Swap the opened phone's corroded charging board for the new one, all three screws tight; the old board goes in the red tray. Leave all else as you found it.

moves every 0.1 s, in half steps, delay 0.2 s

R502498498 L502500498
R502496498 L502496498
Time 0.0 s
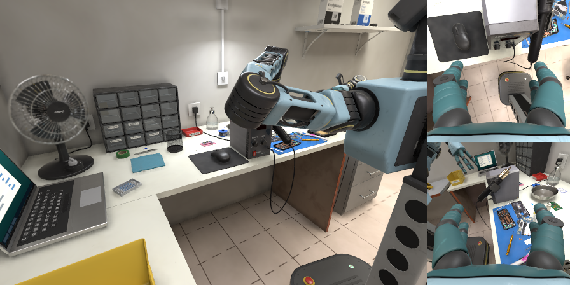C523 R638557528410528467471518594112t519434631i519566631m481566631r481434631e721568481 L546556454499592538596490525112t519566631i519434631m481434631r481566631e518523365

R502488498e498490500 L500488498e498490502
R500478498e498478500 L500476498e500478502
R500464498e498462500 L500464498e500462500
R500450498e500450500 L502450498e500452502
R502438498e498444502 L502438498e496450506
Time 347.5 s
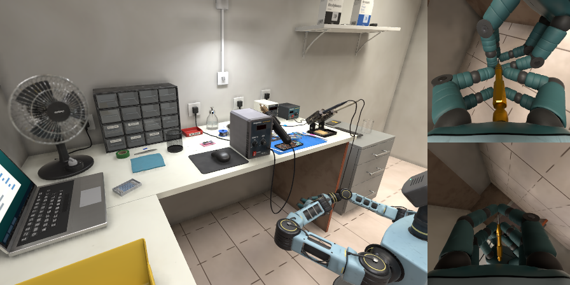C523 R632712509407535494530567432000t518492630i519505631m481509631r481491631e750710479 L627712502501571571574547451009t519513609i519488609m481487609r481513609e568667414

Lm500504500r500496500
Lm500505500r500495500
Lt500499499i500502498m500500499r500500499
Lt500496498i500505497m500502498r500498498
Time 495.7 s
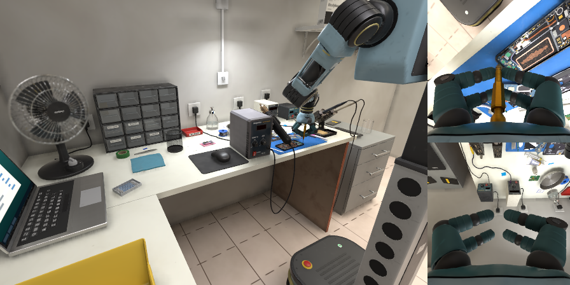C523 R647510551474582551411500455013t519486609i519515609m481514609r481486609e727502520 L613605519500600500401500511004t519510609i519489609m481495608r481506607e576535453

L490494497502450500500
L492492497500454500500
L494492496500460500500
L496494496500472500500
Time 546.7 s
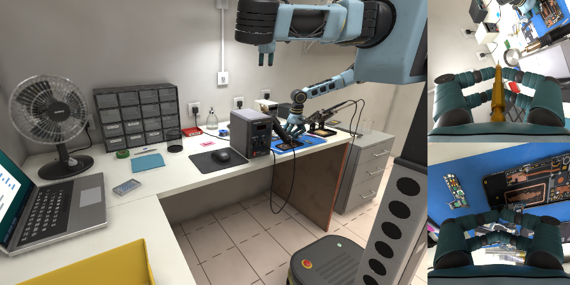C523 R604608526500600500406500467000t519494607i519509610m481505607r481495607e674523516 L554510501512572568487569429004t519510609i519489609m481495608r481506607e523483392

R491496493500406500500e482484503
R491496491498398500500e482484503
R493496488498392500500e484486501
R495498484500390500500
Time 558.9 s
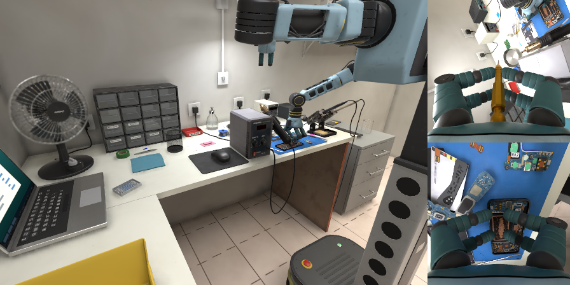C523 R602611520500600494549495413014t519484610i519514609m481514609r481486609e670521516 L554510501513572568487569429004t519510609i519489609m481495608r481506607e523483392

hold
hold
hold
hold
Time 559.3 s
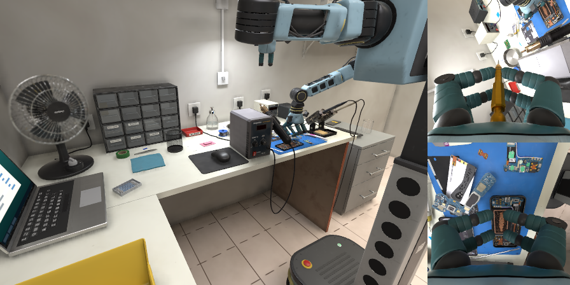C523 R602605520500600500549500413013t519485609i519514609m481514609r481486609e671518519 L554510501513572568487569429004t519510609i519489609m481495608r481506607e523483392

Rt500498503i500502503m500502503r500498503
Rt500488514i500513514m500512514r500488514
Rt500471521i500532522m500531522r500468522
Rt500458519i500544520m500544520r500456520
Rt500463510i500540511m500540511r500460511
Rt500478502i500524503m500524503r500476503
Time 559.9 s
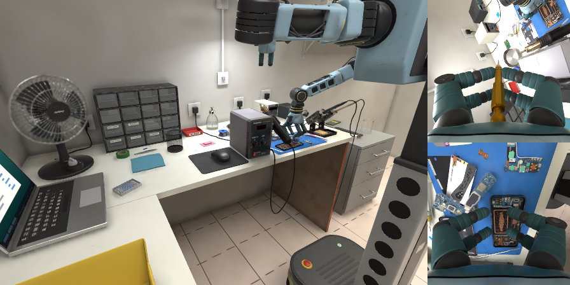C523 R602605520500600500549500413048t518467627i519531626m481531626r481469625e671518519 L554510501512572568487569429004t519510609i519489609m481495608r481506607e523483392

Rt500489498i500513498m500513498r500487498
Rr500494499 Lm500505496r500495496
Lm500504496r500496496
R502474500t500511500i500489500m500489500r500512500 Lm500505496r500495496
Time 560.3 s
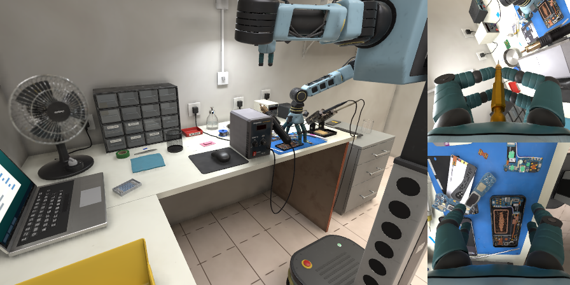C523 R602605520500600500549500413109t518437632i519563632m481563632r481438632e671518519 L554510501512572568487569429004t519510609i519489609m481495608r481506607e523483392

R502432500t500512500i500488500r500512500 Lm500504496r500496496
R504392500500502502500t500512500i500488500m500488500r500511500 Lm500505496r500495496
R508368503500504504500t500511499i500490499m500490499r500510499e533440542
R517360509503512508500t500511500i500489500m500490500r500511500
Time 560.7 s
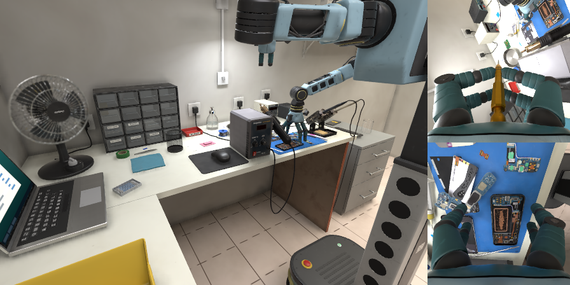C523 R601600520500600500549500413095t518445631i519556632m481556632r481445632e673515521 L554510501513572568487570429004t519510609i519489609m481494607r481506607e523483392

R527360516505522514500t500512500i500489500m500489500r500511500
R540364523507534522500t500512500i500488500m500488500r500511500
R550368533510544527500t500512500i500489500m500489500r500511500
R557370538512552533500t500512500i500489500m500489500r500511500
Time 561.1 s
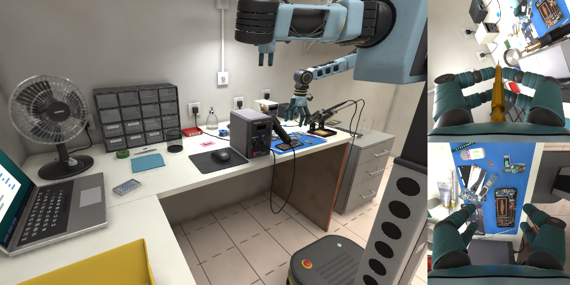C523 R603581521496600502545504411074t519456631i519546631m481546631r481454631e680507527 L554510501513572568487570429004t519510609i519489609m481494607r481506607e523483392

R563374540512556535500t500512500i500488500m500488500r500511500
R563374540514558537500t500512500i500488500m500488500r500512500
R563376540514558537500t500512500i500488500m500488500r500512500
R563374540514558537500t500511500i500487500m500487500r500513500
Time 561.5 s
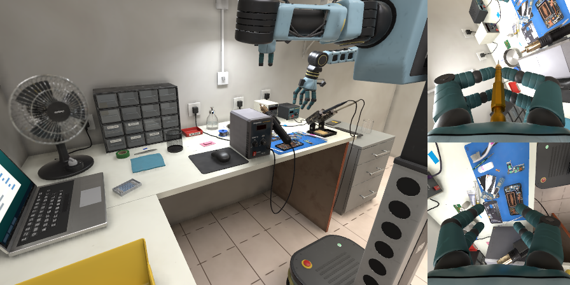C523 R611561527481597511519515403047t519471631i519533631m481534631r481466631e697500531 L554510501513572568487570429004t519510609i519489609m481494607r481506607e523483392

R561376540514558537500t500505500i500489500m500488500r500512500e591456484
R561376540514558537500t500503500i500494500m500494500r500506500
R561376540514558537500t500502499i500498499m500498499r500503499
R552396535512550531500t500506498i500494497m500494497r500506497
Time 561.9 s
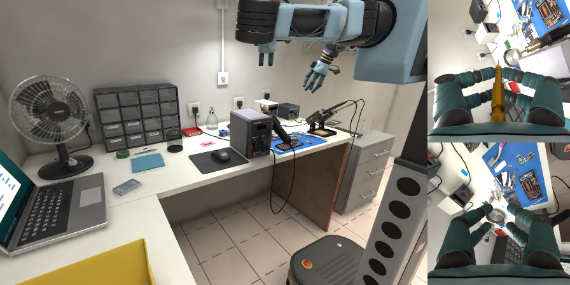C523 R620541534467590527484523404020t519484631i519520631m481520632r481480632e714494529 L554510501513572568487570429004t519510609i519489609m481494607r481506607e523483392

R533432522t500501500i500498500m500498500r500502500
R517466511505516510500
hold
hold
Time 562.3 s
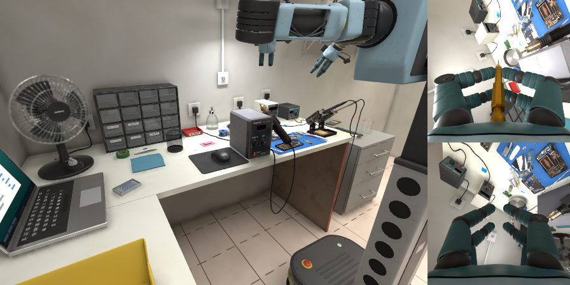C523 R628523540462581544454524415012t519487630i519514630m481514630r481485630e724488526 L554510501513572568487570429004t519510609i519489609m481494607r481506607e523483392

hold
hold
B503503503
B507507510
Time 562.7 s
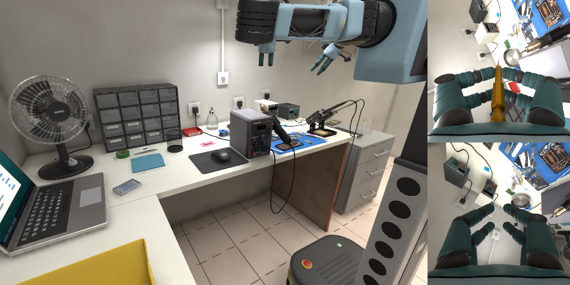C523 R628523540462581545453524415014t519485631i519515631m481515631r481485631e725488526 L554510502513572568487569429004t519510609i519489609m481494607r481506607e523483392

B513513517
B518518524
B524524531
B528529538
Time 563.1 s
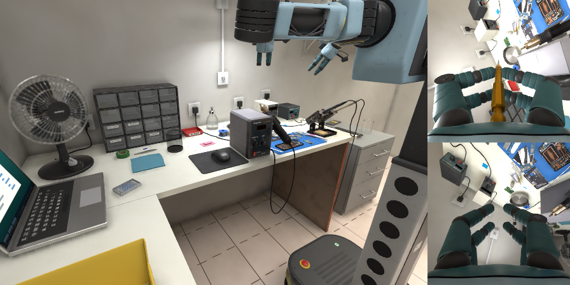C523 R621522541460581543455524414014t519485631i519515631m481515631r481485631e714488531 L547509500510572569489569429004t519510609i519489609m481494607r481506607e518483389

B533534544
B536538550
B540542555
B543546559
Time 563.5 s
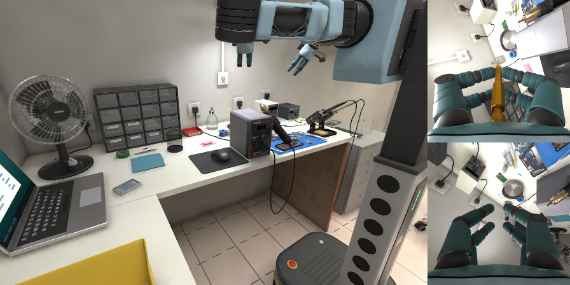C523 R595523542456581539464524410014t519485631i519515631m481515631r481485631e692488540 L526510494503572569496569428004t519510609i519489609m481494607r481506607e509483382

B546549563
B548552566
B550554569
B551556570
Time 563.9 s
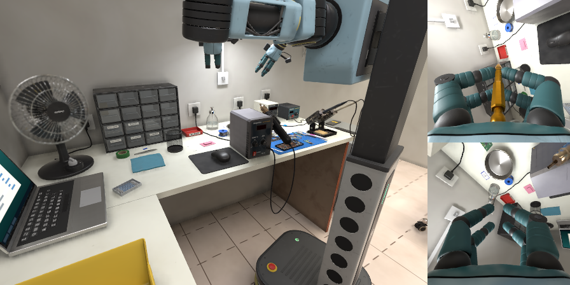C523 R544523536450581530482524405014t519485631i519515631m481515631r481485631e633488553 L486510476490572569510569429004t519510609i519489609m481494607r481506607e489483360

B551556571
B551556571
B551555571
B550555569
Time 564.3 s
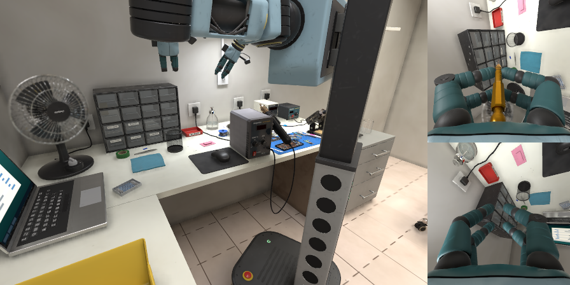C523 R499523522445581521499524403014t519485631i519515631m481515631r481485631e591488555 L452510453478572566522569432004t519510609i519489609m481494607r481506607e478483342

B548553567
B546550564
B544547561
B541544556
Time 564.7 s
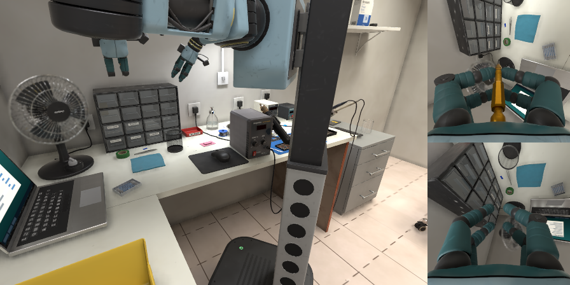C523 R447523494442581508520524405014t519485631i519515631m481515631r481485631e524488545 L417510416464572560537569438004t519510609i519489609m481494607r481506607e466483310

B537540551
B534535546
B530530540
B525525534
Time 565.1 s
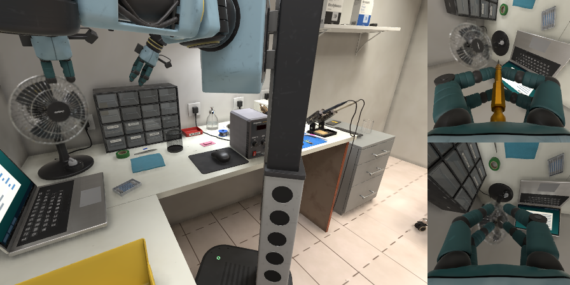C523 R418523470441581500533524409014t519485631i519515631m481515631r481485631e492488534 L399510388456572554545569444004t519510609i519489609m481494607r481506607e463483294

B520520527
B515515520
B509510512
hold
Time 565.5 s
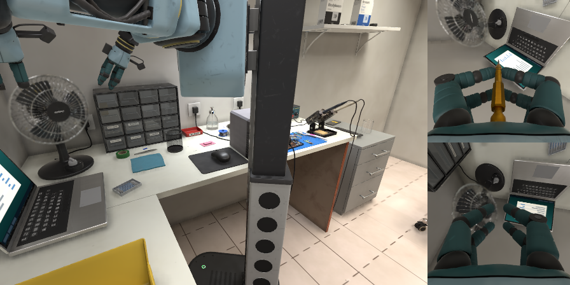C523 R398523449442581494543524413014t519485631i519515631m481515631r481485631e464488520 L388510366451572549551570450004t519510609i519489609m481494607r481506607e462483278

hold
hold
hold
hold
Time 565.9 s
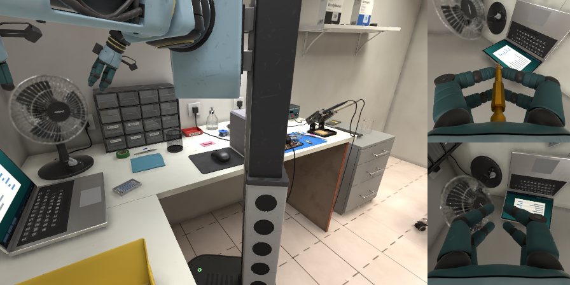C523 R397522446442581493544524414014t519485631i519515631m481515631r481485631e462488519 L388510363450572548552570450004t519510609i519489609m481494607r481506607e462483277

hold
hold
hold
hold
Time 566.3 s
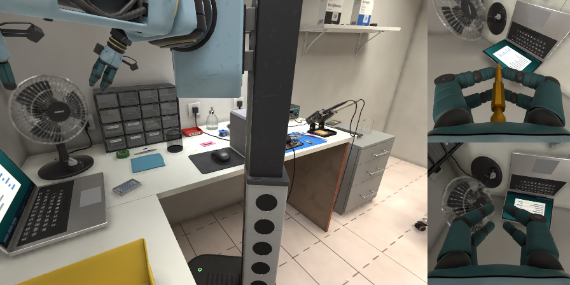C523 R396523446442581493544524414014t519485631i519515631m481515631r481485631e462488519 L387510363450572548552569450004t519510609i519489609m481494607r481506607e462483277

hold
hold
hold
R512524533509502477500
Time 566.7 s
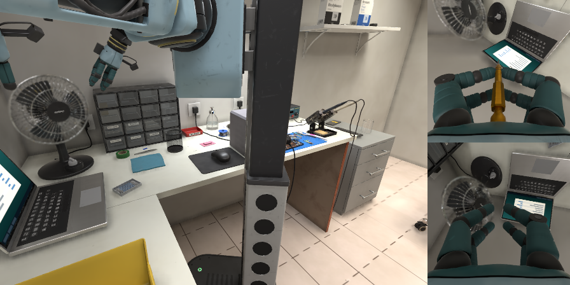C523 R397522446442581493544524414014t519485631i519515631m481515631r481485631e462488519 L388510363450572548552569450004t519510609i519489609m481494607r481506607e462483277

R523548569517504453500
R530568598524504434500
R533576608525504426500
R535580610525504422500
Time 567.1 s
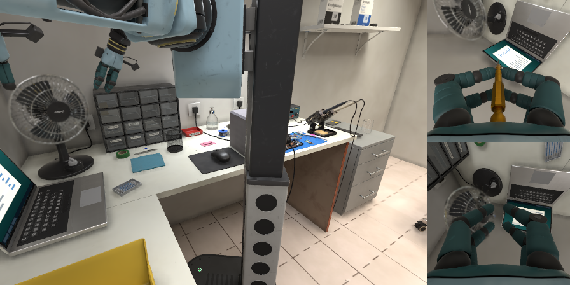C523 R399529454457590499547522414014t519485631i519515631m481515631r481485631e463488519 L388510363450572548552570450004t519510609i519489609m481494607r481506607e462483277

R535582612525506422500
R535582612525506420500
R535584610525506422500
R533588604523506426500
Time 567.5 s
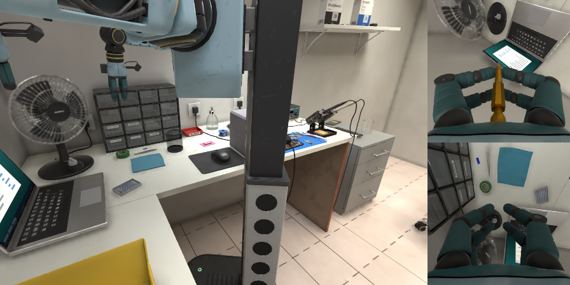C523 R405542472498599512552511415014t519485631i519515631m481515631r481485631e462490518 L388510363450572548552569450004t519510609i519489609m481494607r481506607e462483277

R528594596522504434500
R519602577517502453500e464532468
R510610557510502469500
R500616538507500486500
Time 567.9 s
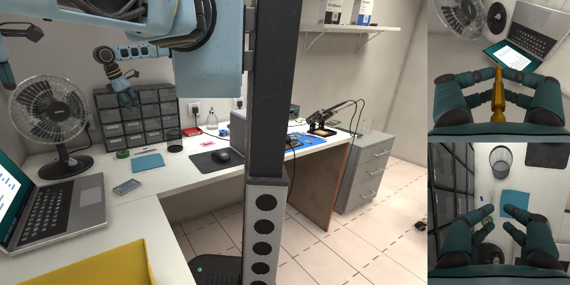C523 R410554486532592521552502415014t519485631i519515631m481515631r481485631e458493515 L388510363450572548552569450004t519510609i519489609m481494607r481506607e462483277

R496618528
R493620522
R491620521
R493620520
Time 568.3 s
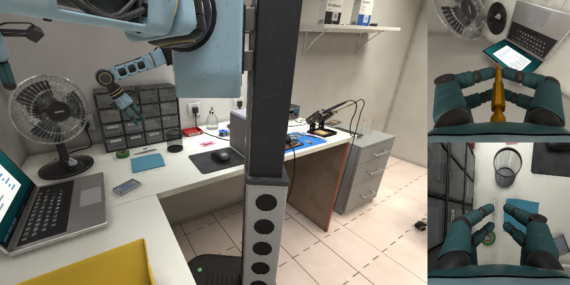C523 R410572493541588524552499414014t519485631i519515631m481515631r481485631e454499511 L388510363450572548552569450004t519510609i519489609m481494607r481506607e462483277

R493614520
R495584514
hold
R500518504
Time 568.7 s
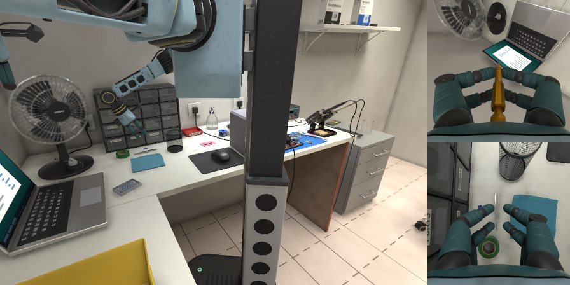C523 R408592496542588524552499414014t519485631i519515631m481515631r481485631e451509504 L387510363450572548552569450004t519510609i519489609m481494607r481506607e462483277

hold
hold
hold
R502522502
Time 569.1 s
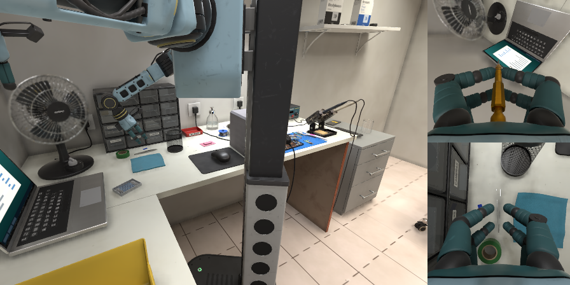C523 R408595497540588525552500415014t519485631i519515631m481515631r481485631e451510503 L388510363450572548552569450004t519510609i519489609m481494607r481506607e462483277

R504546502
R504562502
R504562504
R504552502
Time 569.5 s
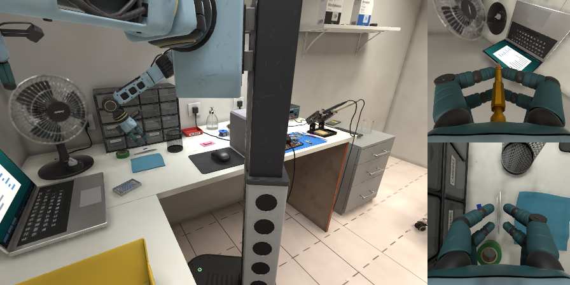C523 R408600497541588525552500415014t519485631i519515631m481515631r481485631e450513500 L388510363450572548552569450004t519510609i519489609m481494607r481506607e462483277

R504538502
R502528500
R502522500
hold
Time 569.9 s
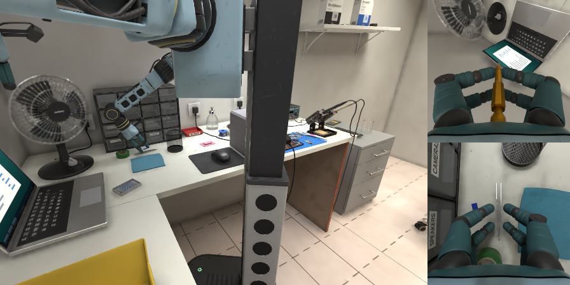C523 R408607497541588525552500415014t519485631i519515631m481515631r481485631e449517496 L388510363450572548552569450004t519510609i519489609m481494607r481506607e462483277

R502508500
hold
hold
hold
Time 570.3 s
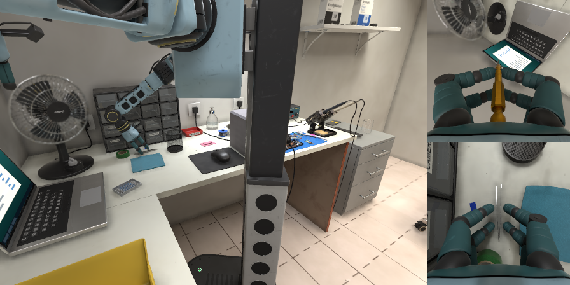C523 R408609497540588525552500415014t519485631i519515631m481515631r481485631e449517495 L388510363450572548552570450004t519510609i519489609m481494607r481506607e462483277

Rt500505500i500494500m500495500r500506500
hold
Rt500505500
Rt500505500i500494500m500494500r500506500
Rt500505500i500494500m500495500r500506500
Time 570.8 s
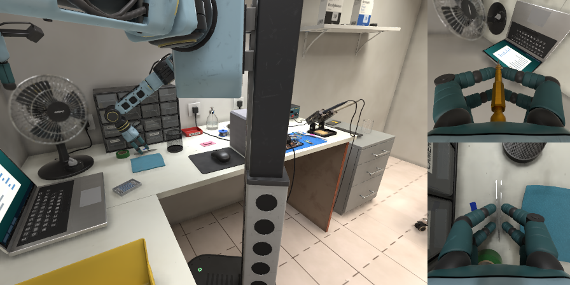C523 R408609497540588525552500415004t519490631i519510631m481512631r481488631e449517495 L388510363450572548552570450004t519510609i519489609m481494607r481506607e462483277

Rt500505500m500495500r500506500
Rt500501500i500498499m500498499r500503499
Rt500503498i500495497m500495497r500506497
hold
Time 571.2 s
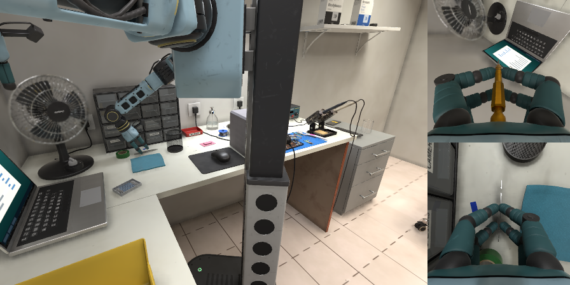C523 R408609497540588525552501415000t518494632i519507632m481509632r481491632e449517495 L388510363450572548552570450004t519510609i519489609m481494607r481506607e462483277

Rt500504498i500493497m500493497r500507497
Rt500504499m500494498
hold
hold
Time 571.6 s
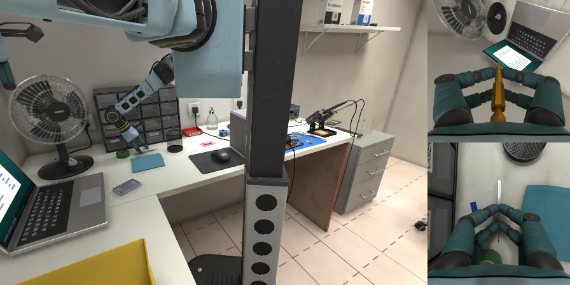C523 R408609497540588525552501415000t519494631i519506631m481508630r481492631e449517495 L388510363450572548552569450004t519510609i519489609m481494607r481506607e462483277

hold
R504498500e496494498
R504494500i500494498
R504490502
R502484502t500503498r500506498
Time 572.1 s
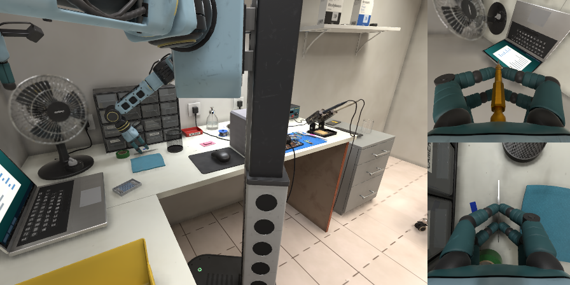C523 R408609497540588525552500415000t518494631i519506631m481507631r481492631e448517495 L387510363450572548552569450004t519510609i519489609m481494607r481506607e462483277

R502478502
R502478500i500495497
R502482500t500503499r500506498
hold
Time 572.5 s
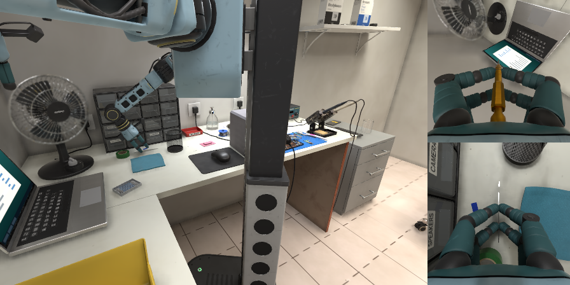C523 R408606497540588525552500415000t519494631i519506631m481507631r481492631e449515497 L388510363450572548552569450004t519510609i519489609m481494607r481506607e462483277

R502496500t500502499i500495498
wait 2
R504472500
R504444500i500496498
R504418500498500502500
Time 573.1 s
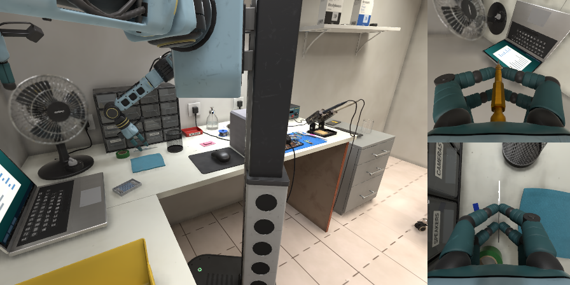C523 R408605497540588525552500415000t519493631i519506631m481507631r481493631e449515498 L387510363450572548552569450004t519510609i519489609m481494607r481506607e462483277

R504406498496502506500
R507396491491504513500
R511390487487506521500e547440569
R513386483484506525500
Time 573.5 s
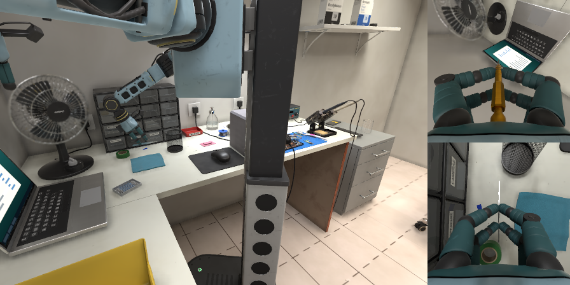C523 R408595497539589524552501415000t519493631i519506631m481507631r481493631e451510504 L387510363450572548552569450004t519510609i519489609m481494607r481506607e462483277

R517384481482506529500t500502499
R517382479482508529500
R517382479482508529500
R514384473482510531500
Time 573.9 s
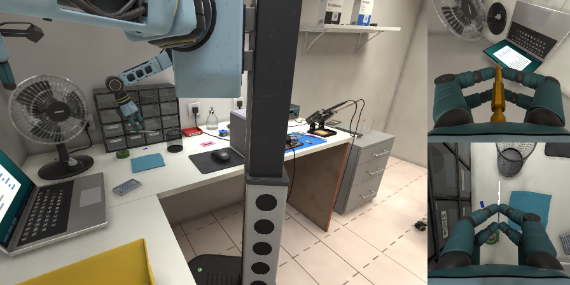C523 R410576494525595516550501413000t519493631i519506631m481507631r481493631e464498518 L388510363450572548552569450004t519510609i519489609m481494607r481506607e462483277

R510388467482510531500
R505392456482514533500
R498396446484516535500
R490404435486520537500t500502499
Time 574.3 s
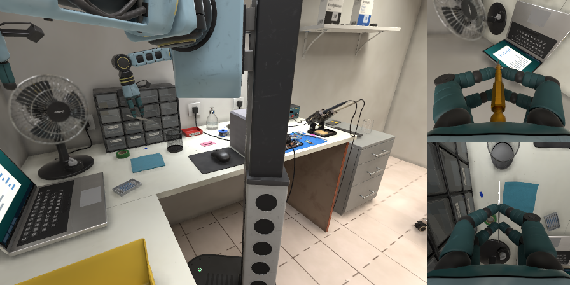C523 R411558490508599506545501411000t519493631i519506631m481507631r481493631e474492524 L388510363450572548552569450004t519510609i519489609m481494607r481506607e462483277

R485410427486522537500
R481416421487522539500
R479418419487522539500
R479420419489524539500
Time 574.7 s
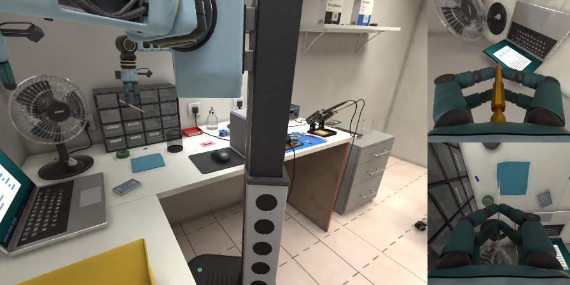C523 R409543479488599499535503406000t519493631i519506631m481507631r481493631e477489525 L388510363450572548552569450004t519510609i519489609m481494607r481506607e462483277

R479420417489524539500i500497498e471482492
R481420417488524537500e465484490
R481420417489522539500
R481422417489522539500
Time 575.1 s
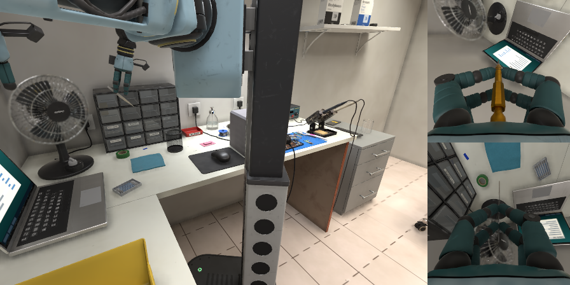C523 R405530467467594497521504402000t519493630i519506630m481507631r481493631e473486524 L388510363450572548552569450004t519510609i519489609m481494607r481506607e462483277

R481426421488522537500
R486446443492516527500
R492468468
hold
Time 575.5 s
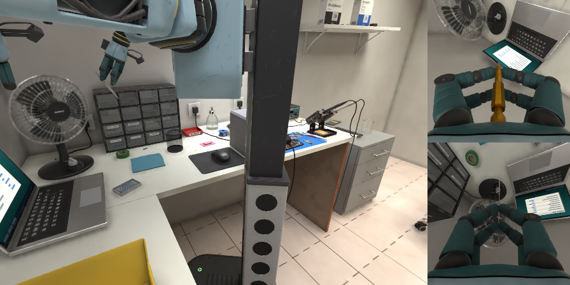C523 R401519455450587497510502401000t519493630i519507630m481507631r481493631e467485522 L388510363450572548552569450004t519510609i519489609m481494607r481506607e462483277

R502496498498500502500
hold
hold
B499499499
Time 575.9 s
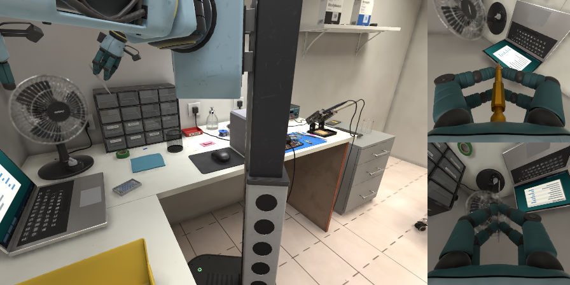C523 R400515451445583497506500400000t519493630i519507630m481507631r481493631e464484520 L388510363450572548552569450004t519510609i519489609m481494607r481506607e462483277

B495495494
Lt500495497i501509493m500506496r500494497 B490490487
B484485479
B478480472
